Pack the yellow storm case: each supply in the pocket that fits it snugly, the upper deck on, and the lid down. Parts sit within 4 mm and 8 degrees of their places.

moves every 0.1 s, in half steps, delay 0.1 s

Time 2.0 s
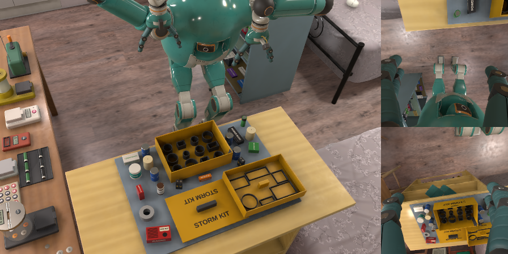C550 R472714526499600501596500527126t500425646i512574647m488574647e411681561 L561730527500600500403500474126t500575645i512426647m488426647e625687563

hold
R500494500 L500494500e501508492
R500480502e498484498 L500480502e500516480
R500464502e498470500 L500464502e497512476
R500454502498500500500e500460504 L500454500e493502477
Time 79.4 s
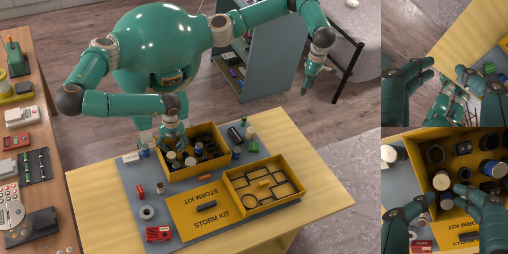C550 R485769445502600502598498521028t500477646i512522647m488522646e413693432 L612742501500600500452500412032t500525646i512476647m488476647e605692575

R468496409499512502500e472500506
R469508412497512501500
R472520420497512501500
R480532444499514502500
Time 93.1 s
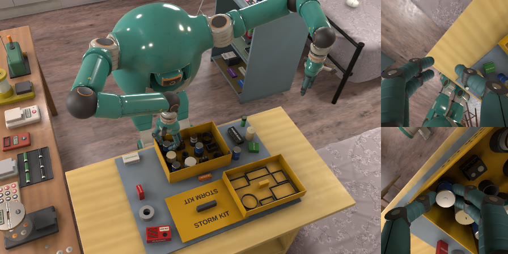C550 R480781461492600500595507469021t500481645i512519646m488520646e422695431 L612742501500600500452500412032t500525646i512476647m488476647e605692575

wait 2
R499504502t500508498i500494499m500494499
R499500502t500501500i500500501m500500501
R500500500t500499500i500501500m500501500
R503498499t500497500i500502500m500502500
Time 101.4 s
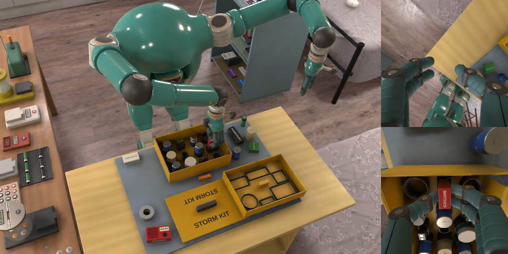C550 R525781465499600497542497409013t500485645i512516646m488514647e461692442 L612742501500600500452500412032t500525646i512476647m488476647e605692575

R498524499e506510500
R500522500e506504502
hold
hold
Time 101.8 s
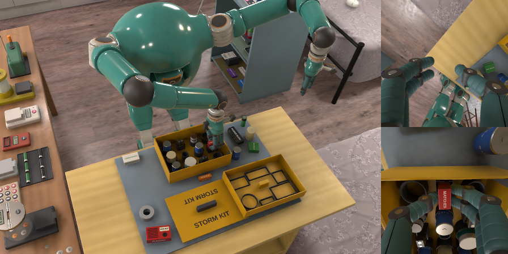C550 R525783465500600497541497409013t500485645i512515646m488514647e462693442 L612742501500600500452500412032t500525646i512476647m488476647e605692575

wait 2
R498506499t500511496i500491497m500490496
R498502499t500504499i500497499m500496499
R500502500t500499500i500501500m500501500
R500498500t500498500i500502500m500502500
R499478502t500497500i500503500m500503500
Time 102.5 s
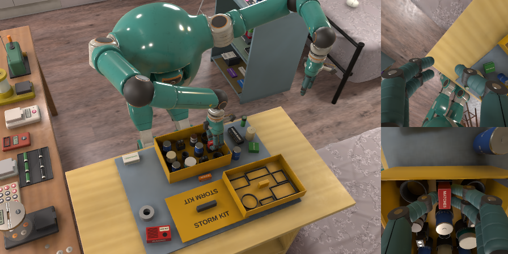C550 R525783465499600497542497409016t500483645i512517646m488516647e462693442 L612742501500600500452500412032t500525646i512476647m488476647e605692575

R502454501t500496500i500504500m500504500
R519434508t500488500i500512500m500513500
R539430516502502501500i500510501m500511500
R567452532506506502500e550492536
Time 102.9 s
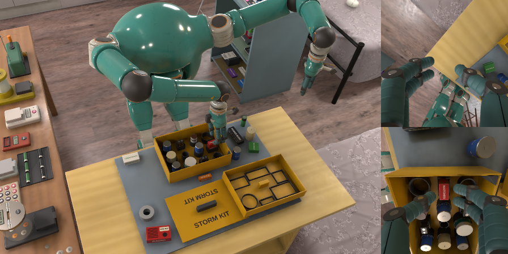C550 R527772466499600497541498409032t500475646i512524646m488524647e461689443 L612742501500600500452500412032t500525646i512476647m488476647e605692575

R591478542512510503500e575514548
R600494545516514504500i500501500
R599504543516514504500
R594512541514514502500
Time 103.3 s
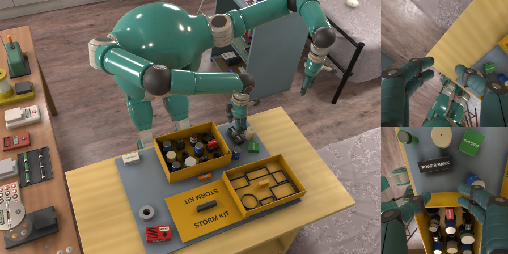C550 R547767476496600507534508406041t500470645i512529647m488529647e476691453 L612742501500600500452500412032t500525646i512476647m488476647e605692575

R585518535514516502500
R564522524514514503500
R541524515514514503500
R520516504
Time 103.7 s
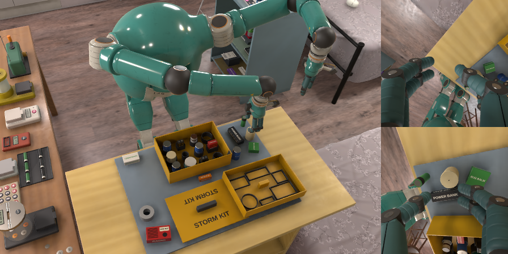C550 R564772484494598520522521405042t500470645i512529647m488529647e493707470 L612742501500600500452500412032t500525646i512476647m488476647e605692575

hold
R501500498
hold
R500502500
